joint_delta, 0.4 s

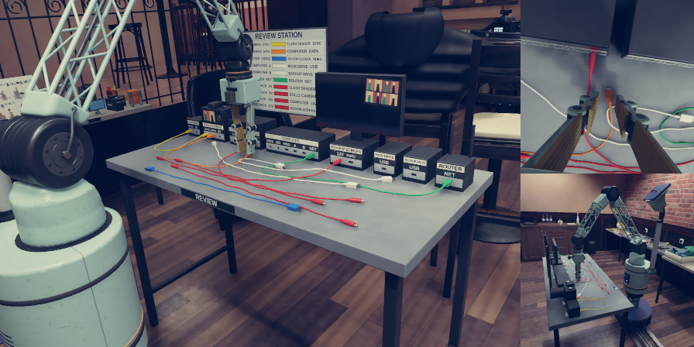R joints -10 35 112 0 33 11, 723 122 41, 0 0 -100, -1 -100 0, 34. Torso joints 17. Base. Camera -251 -874 466, 67 65 -36, 67 -74 -8

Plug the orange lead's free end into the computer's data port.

R500479489500532499500 B500500500
